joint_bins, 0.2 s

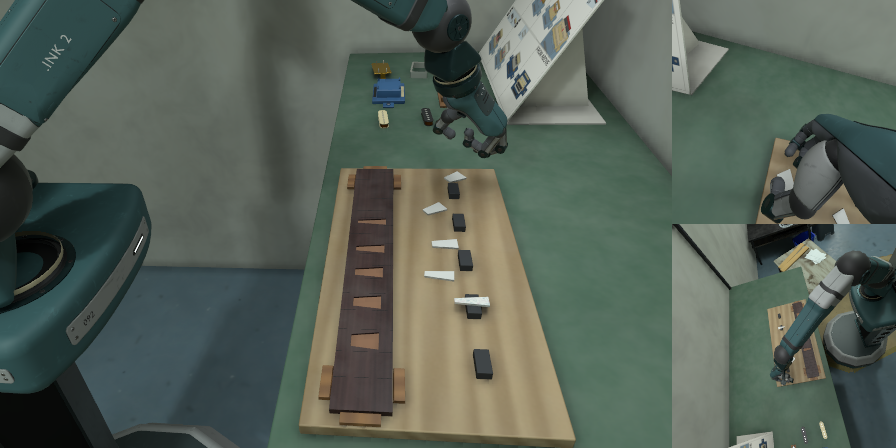R joints -32 40 83 35 57, 593 375 63, -26 43 -86, 89 -24 -39, 20, tips 16 21 106, 17 70 107, 6 44 73. Torso joints 521. Base. Camera 484 -407 470, -11 81 -58, 99 10 -5

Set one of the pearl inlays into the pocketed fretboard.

128 125 141 103 69 53 128 129 128 128 128 128 127 128 128 128 128 128 128
